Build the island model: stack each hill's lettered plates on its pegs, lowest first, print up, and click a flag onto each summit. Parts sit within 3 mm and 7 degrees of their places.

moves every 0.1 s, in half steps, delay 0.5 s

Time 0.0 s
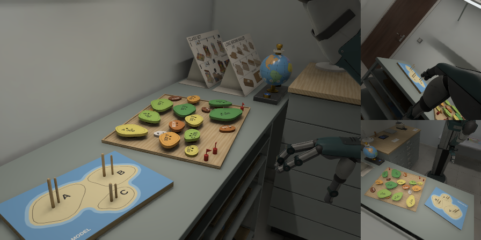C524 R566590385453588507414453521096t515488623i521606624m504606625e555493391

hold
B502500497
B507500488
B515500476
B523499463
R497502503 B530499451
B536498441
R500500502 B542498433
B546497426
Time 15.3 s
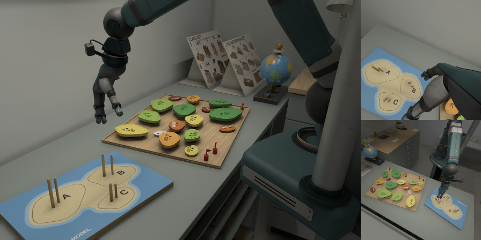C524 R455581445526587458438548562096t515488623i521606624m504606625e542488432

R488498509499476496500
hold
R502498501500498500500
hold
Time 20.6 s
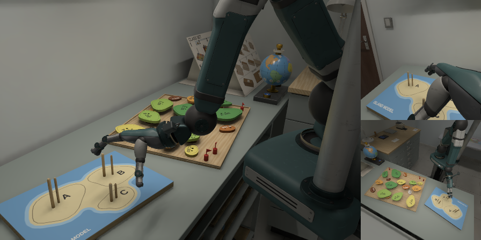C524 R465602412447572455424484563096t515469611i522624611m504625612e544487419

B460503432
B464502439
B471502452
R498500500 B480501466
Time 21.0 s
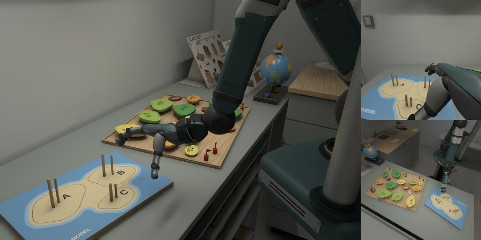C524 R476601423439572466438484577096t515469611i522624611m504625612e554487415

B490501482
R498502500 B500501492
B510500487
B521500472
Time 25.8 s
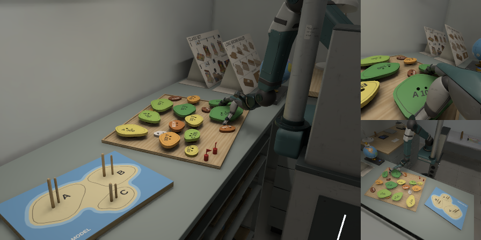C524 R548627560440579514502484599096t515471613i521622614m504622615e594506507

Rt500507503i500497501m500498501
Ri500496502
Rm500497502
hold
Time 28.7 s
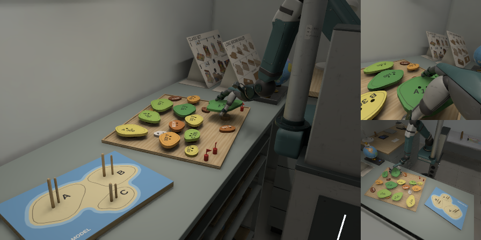C524 R544616558440579511498484599096t515487622i521606623m503615621e596498500

R387474419498474500500
R390474415498476500500t498505501i499499501m502491502
R396476415499476502500
R408478421500478502500
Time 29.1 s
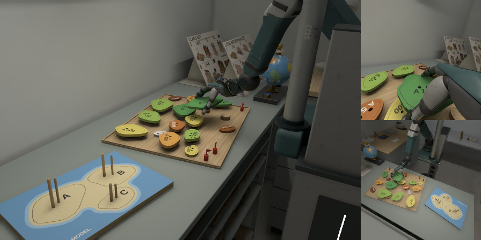C524 R522611547439579501482484597096t516487622i521606623m503615621e590497492

R426482437500484500500
R446486455500488500500
R472492476
hold
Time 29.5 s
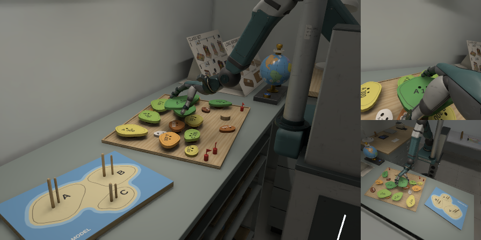C524 R499606531439579490465485592096t515488622i521606623m503615621e583497484

hold
hold
Rt499503501i499499500m502490503
hold
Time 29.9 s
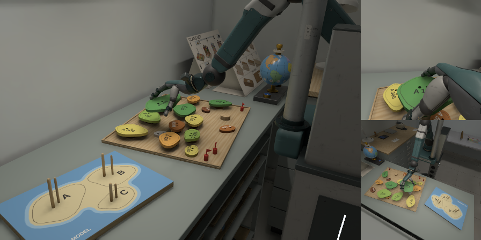C524 R484602518441579483454485587096t515488622i521606623m504616621e578498479

R502500500m502488503
hold
hold
hold
B495500500
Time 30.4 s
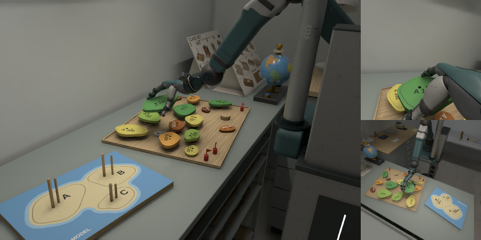C524 R482602517441579482453484587096t515488622i521606623m504616621e578498478

B483500501
B467500502
B453500503
Rt500505501i499500500m501490502 B444500504
B440500504
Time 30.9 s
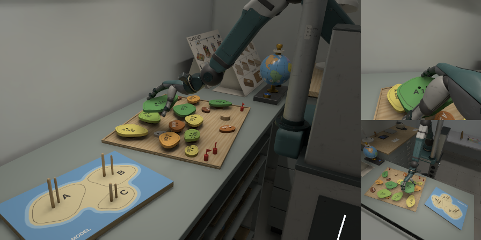C524 R482602517441579482453484587096t515486622i521605623m504615622e578498478

B440500505
B445500504
B455500504
B469500502
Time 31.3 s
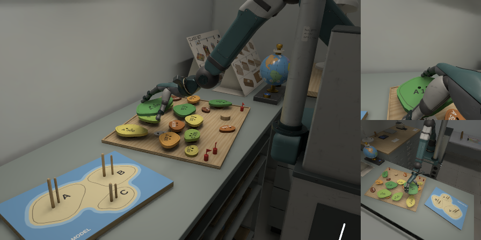C524 R476602506441579482453485587096t515486622i521605623m504615622e572498468

B484500502
B494500508
B494500523
B489499542
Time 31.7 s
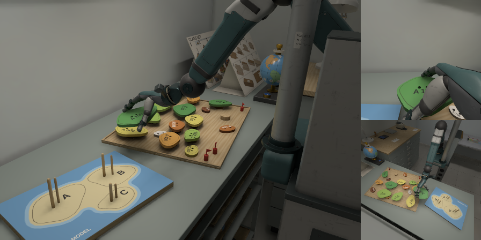C524 R464602483441579481452484586096t516488622i521606623m504615622e560498446

R498500492 B484499557
R499500494 B482499564
B482499564
R500498500 B484499557
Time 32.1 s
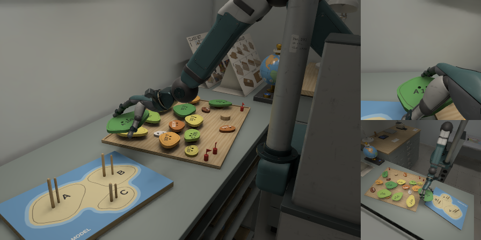C524 R459602475441579481451484586096t516488622i521606623m504615622e556498438

B488499543
B493500525
R503498503
R503498505
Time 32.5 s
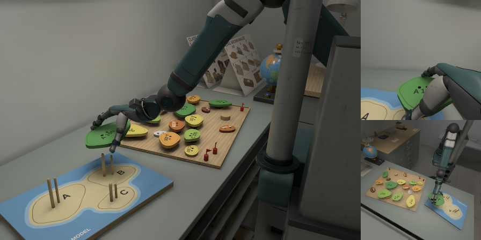C524 R447602448445579472439485578096t516488622i521606623m504615622e548498426

hold
R500500500
hold
hold
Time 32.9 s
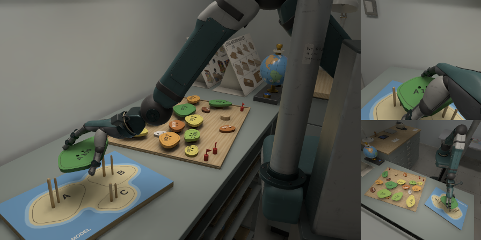C524 R440602422449579466429484569096t516488622i521606623m504615622e543498414

hold
R486498485497498503500
R470498468496498507500
R454498453492496510500
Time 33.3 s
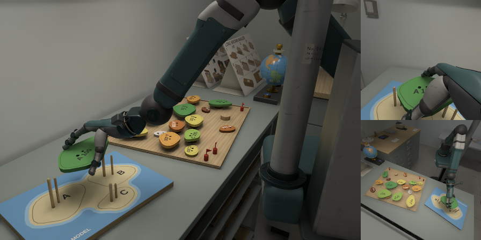C524 R440602423449579466430484569096t516488622i521606623m504615622e543498414

R451498450491496512500
R457496455492498510500
R467498464494498508500
R483498479
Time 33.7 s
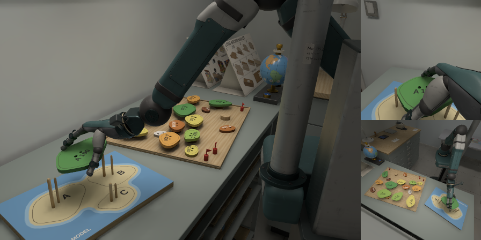C524 R439602421448578464430484569096t516488622i521606623m504615622e543498414

R494500491499500502500
hold
hold
hold
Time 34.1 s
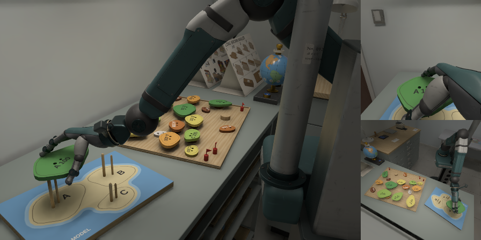C524 R429601411444572459429484568096t516488622i521606623m504615622e538503410

hold
Rt498504501i501500500m501491502
hold
hold
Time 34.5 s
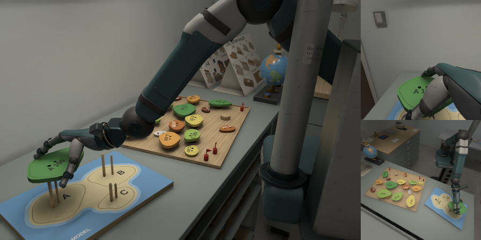C524 R428601409443570458429483568096t516488622i521606623m504615622e537504409

R497510495500498500500i499500500m501489502
R496520491502498501500
R496526493
R499522496
R500518500500500500500
R500514500
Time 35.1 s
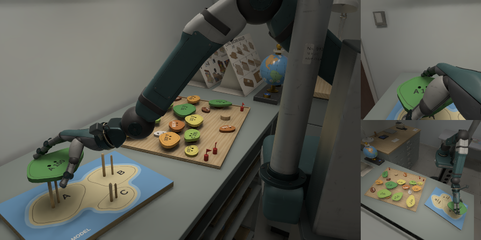C524 R428601410443570458429483568096t515487622i522606623m504615622e537504409

R500508500
R502504500
hold
hold
